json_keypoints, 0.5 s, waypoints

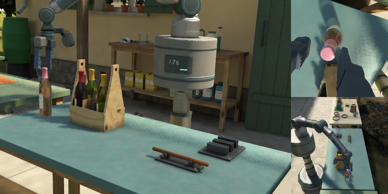R 447 -587 239, 0 0 -100, -95 30 0, 52. Base. Camera 1917 373 514, -93 -29 -23, -30 95 4
{"arm": {"points": [446.9, -587.6, 358.6, 480.7, -598.1, 238.5, 412.5, -576.3, 238.8]}, "base": [0.0, 0.0, 0.000]}

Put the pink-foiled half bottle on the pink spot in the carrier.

{"arm": {"points": [453.2, -588.1, 328.8, 487.2, -598.8, 208.8, 418.9, -577.0, 208.9]}, "base": [0.0, 0.2, 0.000]}
